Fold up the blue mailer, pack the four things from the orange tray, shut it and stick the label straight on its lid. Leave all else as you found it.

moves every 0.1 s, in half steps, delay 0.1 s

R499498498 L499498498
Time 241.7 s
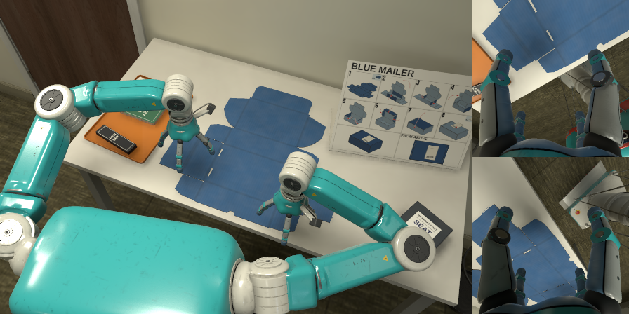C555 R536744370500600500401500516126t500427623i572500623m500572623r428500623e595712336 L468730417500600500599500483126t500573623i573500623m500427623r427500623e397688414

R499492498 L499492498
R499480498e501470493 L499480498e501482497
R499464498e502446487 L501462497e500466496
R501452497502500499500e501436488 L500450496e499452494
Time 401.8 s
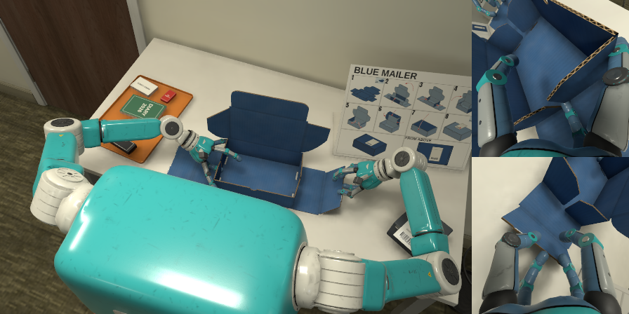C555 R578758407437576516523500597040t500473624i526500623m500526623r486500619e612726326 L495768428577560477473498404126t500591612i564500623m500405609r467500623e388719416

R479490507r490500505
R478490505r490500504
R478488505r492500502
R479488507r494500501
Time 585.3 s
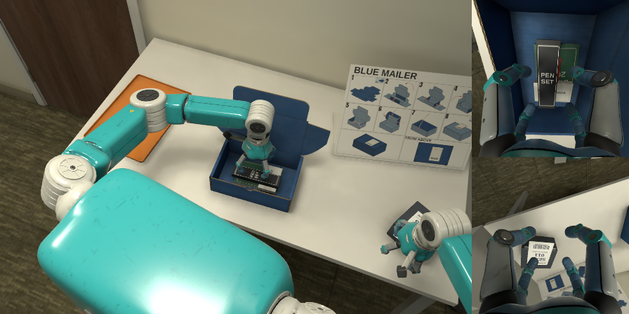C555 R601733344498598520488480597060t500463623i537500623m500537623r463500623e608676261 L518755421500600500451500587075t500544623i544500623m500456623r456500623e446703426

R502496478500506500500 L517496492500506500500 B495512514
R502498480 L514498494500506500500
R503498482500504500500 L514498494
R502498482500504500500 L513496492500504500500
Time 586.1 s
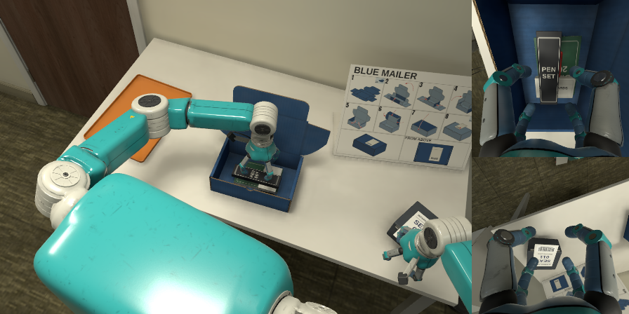C555 R601733340498598520491480598060t500463623i537500623m500537623r463500623e606669257 L520755419500600500454500589075t500544623i544500623m500456623r456500623e448703422

hold
hold
hold
R496498499t500501500i499500500m500499500r501500500 L495498496t500496500i496500500m500504500r504500500 B500500500
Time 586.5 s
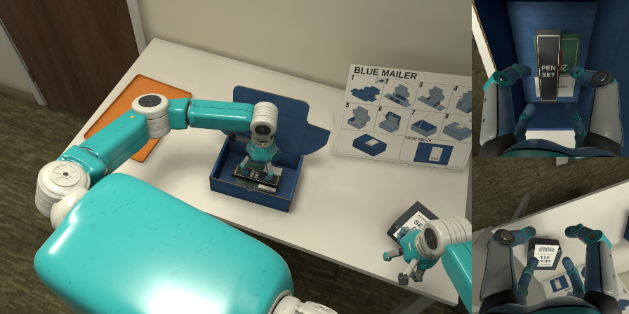C555 R601733340498598520491480598060t500463623i537500623m500537623r463500623e606668257 L520755419500600500455500589075t500544623i544500623m500456623r456500623e448703422

R491498501t500505499i493500499m500493499r507500499 L487492494500498500500t500495500i495500500m500505500r505500500
R477494524499498502500t500502500i498500500m500498500r503500500 L486458498t500495500i495500500m500505500
R462490547499496504500t500505499i493500499m500493499r507500499 L482424496t500495500i495500500m500505500r505500500
R453488562499494504500t500499500i501500500m500502500r499500500 L456428499501500496500t500495500i495500500m500505500r505500500
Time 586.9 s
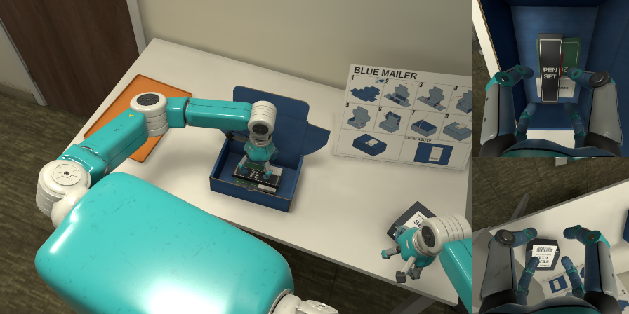C555 R596732345497598519489480597053t500466623i533500623m500533623r467500623e609675263 L518747418501600500454500589065t500539623i539500623m500460623r461500623e446699424

R450488570498492506500 L427452499501500492500i495500500m500505500
R447486573496492505500 L407470501501500492500t500493499i489500498m500511498r511500498
R447486573497492503500 L401478500501500492500t500499500i498500500m500502500r502500500
R448488569499494504500i501500500 L404482498501502490500t500493499i490500498m500509498r510500498
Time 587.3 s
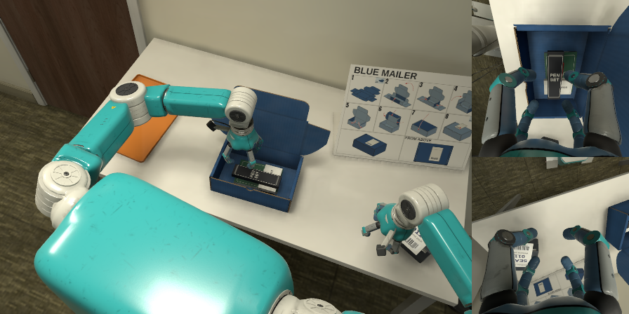C555 R585729360493598517484482597055t500465623i534500623m500534623r466500623e613688283 L500739418507600501454502589051t500533622i531500622m500468622r468500622e427699430

R448488571498494506500 L402484498501502490500t500502501i503500501m500497501r497500501
R448486571498492506500 L401484500501500490500
R450486570499490504500 L403482500501500492500
R454486565499488502500 L403478500501500492500
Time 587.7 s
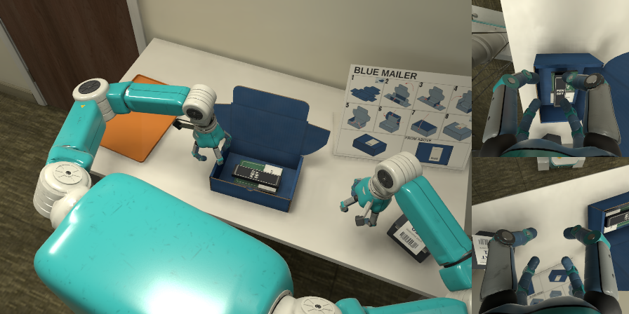C555 R575727374489598515480483596056t500465623i534500623m500535623r466500623e611693304 L482736418514599503455504589053t500534623i532500623m500467623r467500623e402698431

R456488557499484502500 L406472503501500492500
R472492535502478501500 L413460508i501500500
R489496513504476499500 L427450510501500498500
R499496502505482497500 L458462507
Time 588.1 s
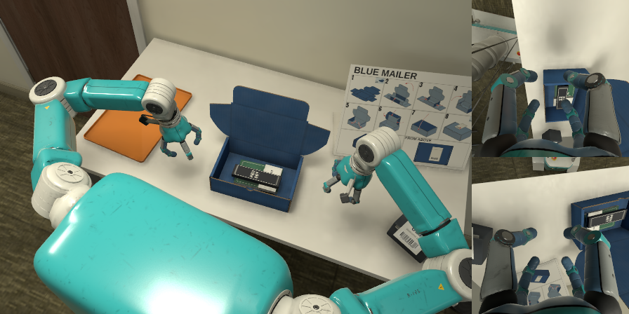C555 R568726384486598513465483592056t500465623i534500623m500535623r466500623e608693315 L461728420519598504455506589055t500534623i534500623m500466623r466500623e381691425

R498496499
R498498499500500500500
hold
hold
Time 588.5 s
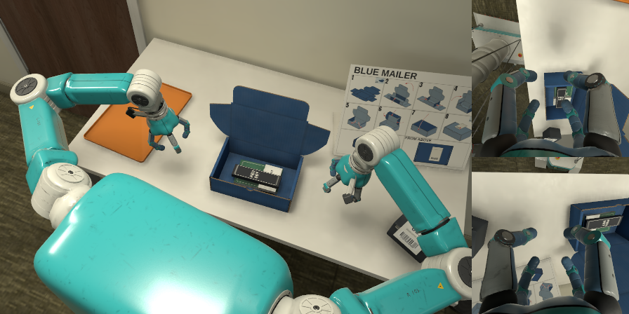C555 R568726384486598514462482591056t500465623i534500623m500535623r466500623e608693315 L459727420519598503455506589055t500534623i534500623m500466623r466500623e379690425

hold
L499498497
R501496498
hold
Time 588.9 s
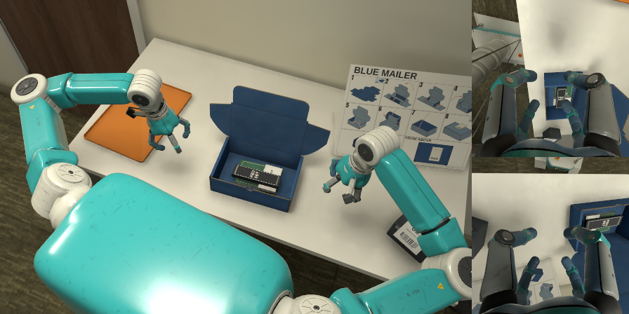C555 R568726384486598514462482591056t500465623i534500623m500535623r466500623e608693315 L459727420519598503455506589055t500534623i534500623m500466623r466500623e379690425

hold
hold
B496500505
B486500518
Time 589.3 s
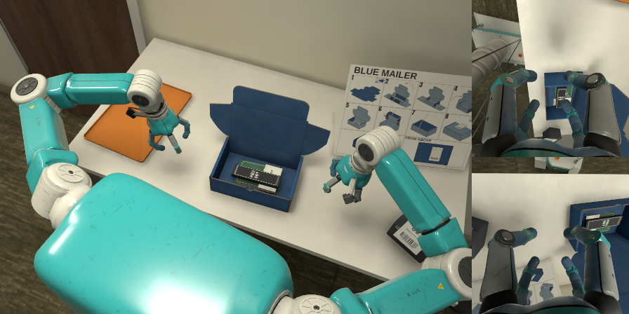C555 R568726384486598513462482591056t500465623i534500623m500535623r466500623e607693314 L459727420519598503455506589055t500534623i534500623m500466623r466500623e378690424

L496496494 B474499537
R492492493 B468499550
B469501549
L501498503 B478502541
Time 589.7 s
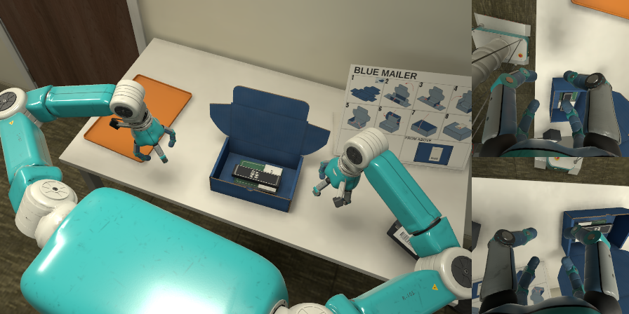C555 R557725380485598513455482587056t500465623i534500623m500535623r466500623e602693315 L446726408519598505448505585055t500534623i534500623m500466623r466500623e364690405

hold
hold
R504500500 L504498502
hold
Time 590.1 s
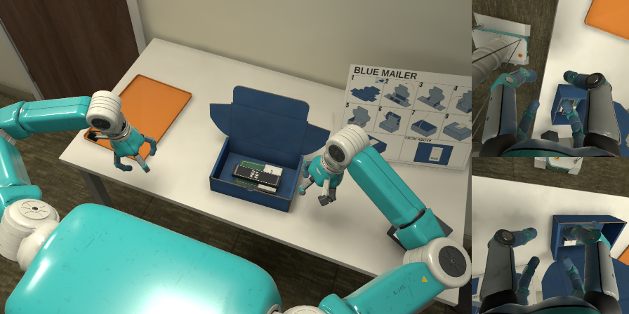C555 R551726383484598511450482585056t500465623i534500623m500535623r466500623e600693320 L439727404518598506443506582055t500534623i535500623m500466623r466500623e358690397

L498496495
hold
hold
hold
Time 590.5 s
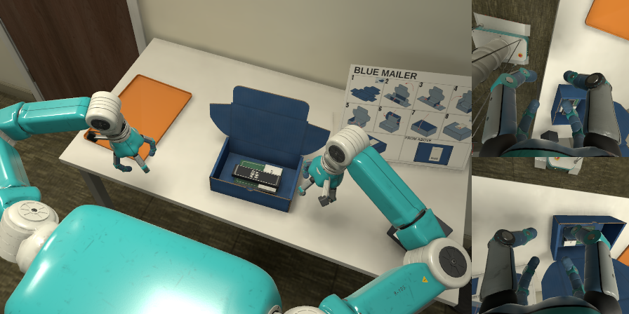C555 R551725383484598511450482585056t500465623i534500623m500535623r466500623e600693320 L438726404518598506443506582055t500534623i535500623m500466623r466500623e358690397

hold
hold
B500500500 E496499
E476495
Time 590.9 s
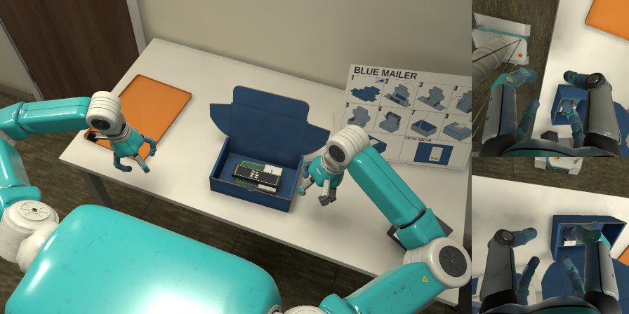C555 R551725383484598511450482585056t500465623i534500623m500535623r466500623e600693320 L438726404518598506443506582055t500534623i535500623m500466623r466500623e358690397

E445489
E410482
E383476
E369473
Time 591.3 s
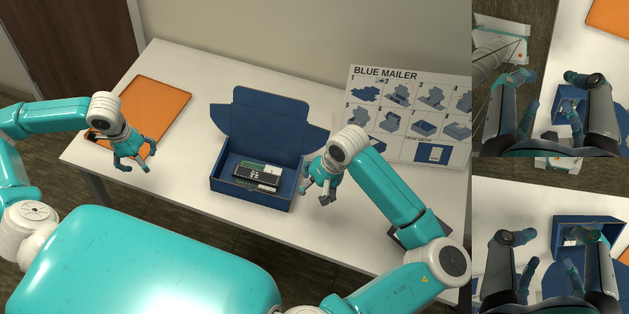C555 R551725383484598511450482585056t500465623i534500623m500535623r466500623e600693320 L438726404518598506443506582055t500534623i535500623m500466623r466500623e358690397

E370474
E387477
E417483
hold
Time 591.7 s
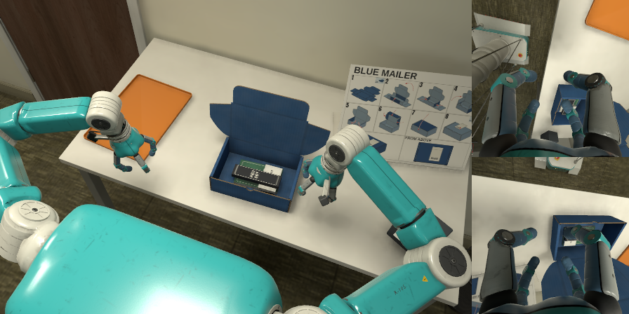C555 R551725383484598511450482585056t500465623i534500623m500535623r466500623e600693320 L438726404518598506443506582055t500534623i535500623m500466623r466500623e358690397

hold
hold
hold
hold
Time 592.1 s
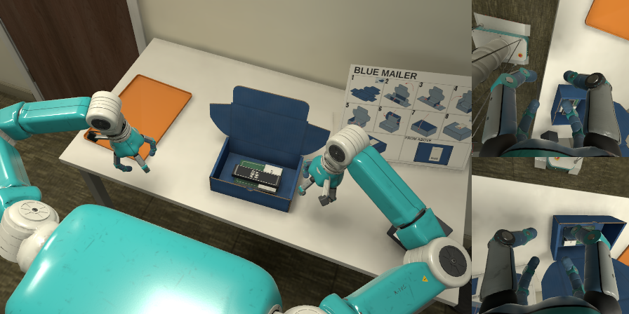C555 R551725383484598511450482585056t500465623i534500623m500535623r466500623e600693320 L438726404518598506443506582055t500534623i535500623m500466623r466500623e358690397

hold
hold
R500498496 L501498497 B501500501
R501498488500502500500 L501498493500502500500 B503500504
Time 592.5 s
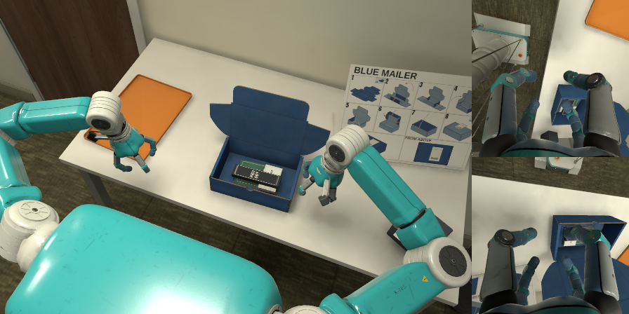C555 R551725383484598512450482585056t500465623i534500623m500535623r466500623e600693320 L438726404518598506443506582055t500534623i535500623m500466623r466500623e358690397

R501498479 L503498488 B506500509
R498496472500502500500 L500496482500502500500 B509500513
R498496468500502500500 L502496479500504500500 B511501514
R502498466500504500500 L504498480500504500500 B512502513
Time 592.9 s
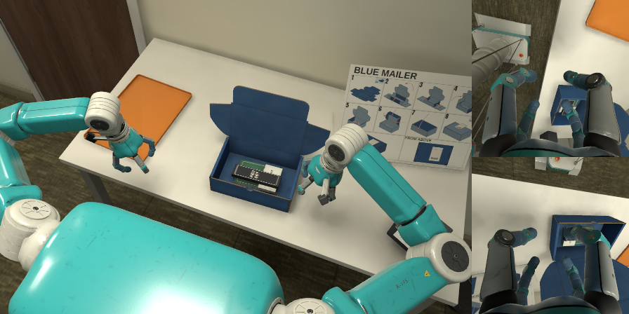C555 R550725384484598511448482583056t500465623i534500623m500535623r466500623e603693325 L437726403518598506441506581055t500534623i535500623m500466623r466500623e357690397

R505498467500506500500 L508498483500504500500 B511502510
R506496467500506500500 L510498487500504500500 B509503507
R505496474500504500500 L508496493500504500500 B505503504
R504496483500502500500 L506496500500504500500
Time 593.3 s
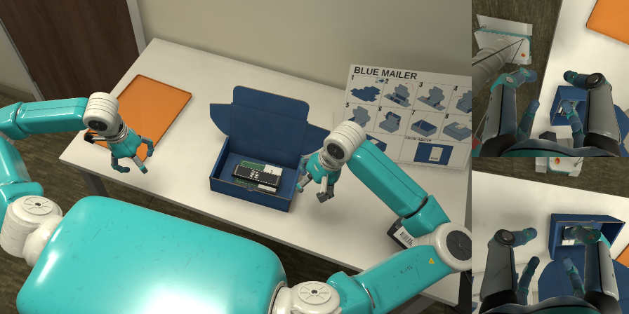C555 R550725384484598511449482584056t500465623i534500623m500535623r466500623e607693326 L438727403518598506442506581055t500534623i535500623m500466623r466500623e357690398

R504496490500502500500 L506496500
L504498500500502500500
hold
R501498497 L500498500
